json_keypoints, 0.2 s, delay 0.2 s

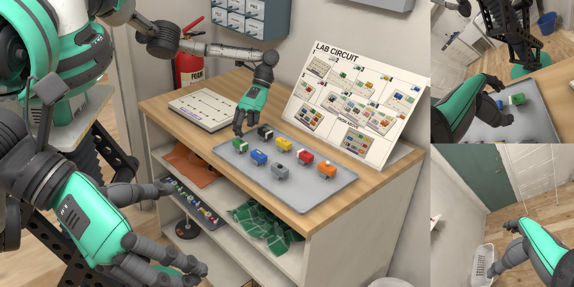R 348 -446 424, 71 48 -51, 43 -87 -23, 96, tips 15 -12 123, 21 106 124, 4 106 125, -13 107 122, -28 104 102. L 398 316 97, 0 -1 -100, 51 86 -1, 62, tips 15 -8 124, 24 -85 126, 6 -86 125, -10 -40 66, -22 -39 59. Base. Camera 434 -776 766, -10 83 -56, 99 11 -2
{"right": {"points": [262.5, -504.6, 485.7, 322.5, -395.8, 437.6, 372.6, -497.0, 411.1], "thumb": [14.9, -12.0, 123.1], "index": [21.1, 105.6, 124.2], "middle": [3.9, 106.3, 125.3], "ring": [-12.5, 106.7, 121.6], "little": [-28.1, 104.4, 102.2]}, "left": {"points": [398.3, 316.9, 217.1, 418.8, 351.6, 96.8, 376.7, 280.9, 97.4], "thumb": [15.2, -8.2, 124.5], "index": [23.6, -85.4, 125.6], "middle": [6.3, -85.7, 125.4], "ring": [-10.0, -40.4, 65.9], "little": [-21.7, -39.4, 59.0]}, "base": [0.0, 0.0, 0.000]}

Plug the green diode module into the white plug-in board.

{"right": {"points": [262.3, -504.7, 485.8, 322.4, -395.9, 437.7, 372.5, -497.1, 411.1]}, "left": {"points": [402.4, 318.5, 204.6, 431.5, 347.0, 84.4, 372.1, 289.3, 84.8], "thumb": [15.3, -8.2, 124.5], "index": [23.7, -85.7, 125.6], "middle": [6.4, -86.0, 125.4], "ring": [-10.0, -40.2, 65.0], "little": [-21.0, -39.5, 58.5]}, "base": [0.0, -0.1, -0.001]}
